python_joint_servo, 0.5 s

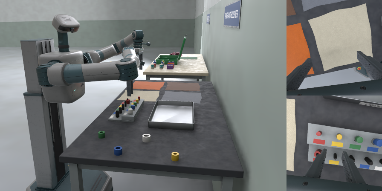R joints 94 5 -81 111 97 -97 107, 435 88 100, 1 0 -100, 0 -100 0, 44. L joints 112 77 -84 122 109 -110 44, 422 435 190, 0 0 -100, -9 -100 0, 128. Torso joints 561. Base. Camera 800 -1440 534, -17 95 -28, 98 18 -1
right.servo_j([1.648, 0.082, -1.416, 1.941, 1.692, -1.695, 1.869])
right.gripper.move(0.044)
left.servo_j([1.950, 1.336, -1.472, 2.130, 1.906, -1.917, 0.767])
left.gripper.move(0.128)
torso.move(0.561)
base.move(0.000, 0.000, 0.000)

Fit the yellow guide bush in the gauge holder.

right.servo_j([1.625, 0.382, -1.396, 1.985, 1.688, -1.734, 1.615])
left.servo_j([1.950, 1.337, -1.472, 2.130, 1.905, -1.917, 0.765])
